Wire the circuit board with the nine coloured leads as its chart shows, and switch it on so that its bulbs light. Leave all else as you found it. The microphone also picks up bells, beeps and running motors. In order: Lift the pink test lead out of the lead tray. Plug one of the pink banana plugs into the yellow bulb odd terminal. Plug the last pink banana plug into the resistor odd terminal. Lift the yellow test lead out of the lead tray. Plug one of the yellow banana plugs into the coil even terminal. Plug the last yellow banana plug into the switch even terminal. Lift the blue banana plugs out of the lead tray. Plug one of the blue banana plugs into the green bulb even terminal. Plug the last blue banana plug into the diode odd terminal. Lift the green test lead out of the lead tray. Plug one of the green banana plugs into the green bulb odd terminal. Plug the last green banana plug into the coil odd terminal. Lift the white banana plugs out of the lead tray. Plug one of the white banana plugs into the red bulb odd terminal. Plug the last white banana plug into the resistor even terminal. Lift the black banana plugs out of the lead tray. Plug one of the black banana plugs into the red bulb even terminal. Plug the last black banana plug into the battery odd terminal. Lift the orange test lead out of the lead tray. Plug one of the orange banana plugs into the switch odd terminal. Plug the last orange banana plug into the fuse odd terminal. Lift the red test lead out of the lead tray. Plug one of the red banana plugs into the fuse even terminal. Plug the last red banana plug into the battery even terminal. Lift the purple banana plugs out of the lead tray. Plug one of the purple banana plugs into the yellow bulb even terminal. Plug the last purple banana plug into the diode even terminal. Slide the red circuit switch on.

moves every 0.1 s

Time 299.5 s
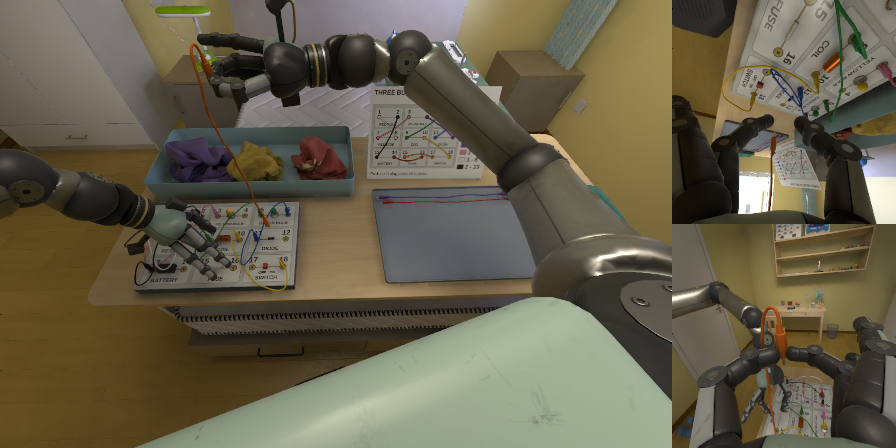C554 R451550352403500476476500597005t500487629i523582643m500509630r477582643e582578331 L427628333544586524453500588023t500521645i523399630m500481647r477397629e361542251 E481554

Rt500503499m500494496
hold
hold
hold
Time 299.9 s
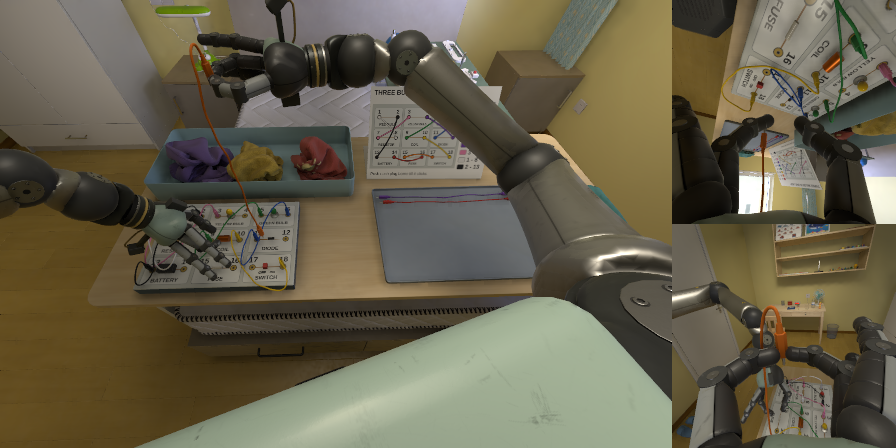C554 R451550352403500476476500597005t500487629i523582643m500509630r477582643e582578331 L427628333544586524453500588023t500521645i523399630m500481647r477397629e361542251 E481554

hold
hold
hold
hold
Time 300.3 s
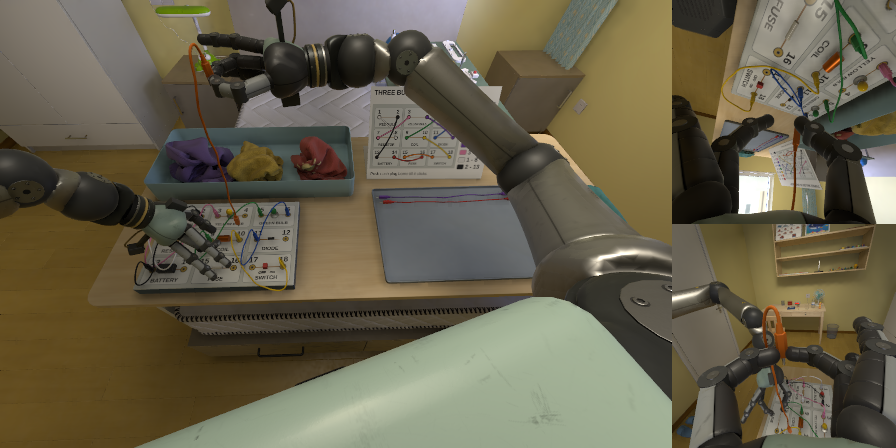C554 R451550352403500476476500597005t500487629i523582643m500509630r477582643e582578331 L427628333544586524453500588023t500521645i523399630m500481647r477397629e361542251 E481554

hold
hold
hold
hold
